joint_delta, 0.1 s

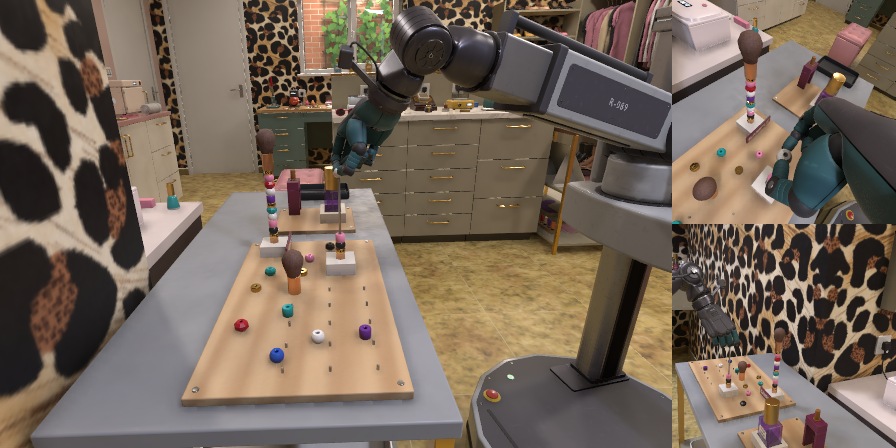R joints -8 105 71 -30 -87 100, 672 -1 164, 38 17 -91, 6 -98 -16, 0, tips 18 33 104, 18 61 105, 7 33 77, -8 30 71, -17 31 62. Torso joints 525. Base. Camera 808 599 316, -20 -91 -35, -98 22 -2

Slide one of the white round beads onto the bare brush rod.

R499498500500502502500t500501499i501496498m500500500r500500499l501500500
